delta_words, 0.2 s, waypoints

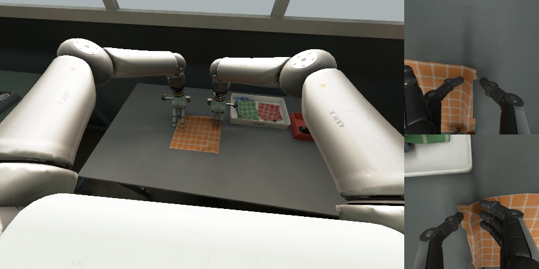R 84 590 508, 0 100 1, -13 1 -99, 30, tips 0 -24 145, 23 23 147, 0 23 147, -23 23 147. L -114 589 537, 0 100 1, 13 -1 99, 30, tips 0 25 145, 23 -103 129, 0 -23 147, -23 -103 129. Base. Head 5 56. Camera 1441, 0 83 55, 100 0 0

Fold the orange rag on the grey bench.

R up 23 near 7 open 1t500499500i500500500m500500500r500500500 L left 1 up 24 near 7 tipaway 0t500500500i500501500m500500500r500500500 B500500500
